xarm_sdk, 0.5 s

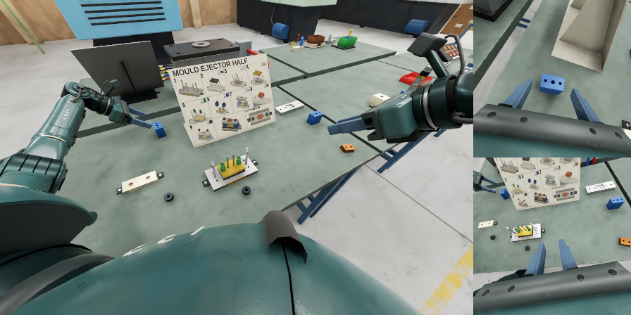R 425 -140 1127, 49 50 -71, 71 -70 -1, 27. L 564 510 947, 49 -50 -71, -71 -71 1, 76. Base. Head 13 48. Camera 106 17 1338, 65 15 -75, 22 -98 0
right.set_servo_cartesian([424.9, -140.3, 1126.9, -179.6, -44.7, 45.2])
right.set_gripper_position(207)
left.set_servo_cartesian([563.6, 509.7, 947.1, 179.2, -44.9, -44.4])
left.set_gripper_position(589)
base.move(0.0, 0.0, 0.0)
head.move(12.7, 48.5)

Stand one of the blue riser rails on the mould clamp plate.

right.set_servo_cartesian([424.9, -140.2, 1126.9, -179.6, -44.7, 45.2])
left.set_servo_cartesian([576.4, 494.2, 930.3, 179.2, -44.9, -43.7])
base.move(0.0, -0.1, 0.0)
